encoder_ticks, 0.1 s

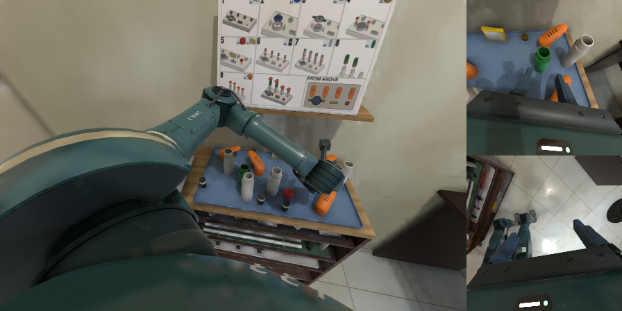R joints 90 92 -68 132 -75 106 -138, 282 -361 257, 0 0 -100, 0 -100 0, 110. L joints 86 36 -107 112 -149 83 106, 537 161 119, 71 22 -67, 29 -96 0, 46. Torso joints 414. Base. Head 49 41. Camera 84 64 529, 49 57 -66, 76 -65 0
3074,3096,1273,3551,1198,3256,480,110,3027,2453,836,3324,358,2994,3251,46,414,0,0,2048,2610,2518

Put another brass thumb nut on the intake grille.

3074,3096,1273,3550,1197,3256,479,110,3022,2508,830,3331,306,3023,3281,46,414,0,0,2048,2609,2517
